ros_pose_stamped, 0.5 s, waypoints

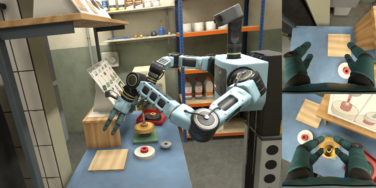R 532 -45 208, 49 20 -85, 39 -92 0, 22, tips 19 -19 131, 19 19 131, -19 21 132, -19 -21 131. L 634 235 232, 57 0 -82, 0 -100 0, 90, tips 19 53 131, 19 -53 131, -19 -53 131, -19 53 132. Base. Camera 426 1066 611, 8 -95 -29, -99 -6 -9
right_pose: {position: {x: 0.5315, y: -0.0448, z: 0.2079}, orientation: {x: -0.943, y: -0.189, z: -0.268, w: 0.053}}
right_gripper: {position: 0.0215}
right_thumb: {thumb_x: 0.0186, thumb_y: -0.0188, thumb_z: 0.1312}
right_index: {index_x: 0.0186, index_y: 0.0189, index_z: 0.1312}
right_middle: {middle_x: -0.0186, middle_y: 0.0213, middle_z: 0.1315}
right_ring: {ring_x: -0.0186, ring_y: -0.0206, ring_z: 0.1314}
left_pose: {position: {x: 0.6342, y: 0.2346, z: 0.2315}, orientation: {x: -0.954, y: -0.001, z: -0.301, w: 0.000}}
left_gripper: {position: 0.0897}
left_thumb: {thumb_x: 0.0186, thumb_y: 0.0531, thumb_z: 0.1310}
left_index: {index_x: 0.0186, index_y: -0.0528, index_z: 0.1312}
left_middle: {middle_x: -0.0186, middle_y: -0.0533, middle_z: 0.1310}
left_ring: {ring_x: -0.0186, ring_y: 0.0526, ring_z: 0.1315}
base: {forward: 0.0000, left: 0.0000, turn_left: 0.000}

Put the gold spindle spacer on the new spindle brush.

right_pose: {position: {x: 0.5305, y: -0.0459, z: 0.1451}, orientation: {x: -0.942, y: -0.189, z: -0.272, w: 0.056}}
right_gripper: {position: 0.0219}
right_thumb: {thumb_x: 0.0186, thumb_y: -0.0189, thumb_z: 0.1315}
right_index: {index_x: 0.0186, index_y: 0.0186, index_z: 0.1313}
right_middle: {middle_x: -0.0186, middle_y: 0.0031, middle_z: 0.1257}
right_ring: {ring_x: -0.0186, ring_y: -0.0027, ring_z: 0.1255}
left_gripper: {position: 0.0903}
left_thumb: {thumb_x: 0.0186, thumb_y: 0.0533, thumb_z: 0.1310}
left_index: {index_x: 0.0186, index_y: -0.0532, index_z: 0.1311}
left_middle: {middle_x: -0.0186, middle_y: -0.0532, middle_z: 0.1311}
left_ring: {ring_x: -0.0186, ring_y: 0.0523, ring_z: 0.1315}
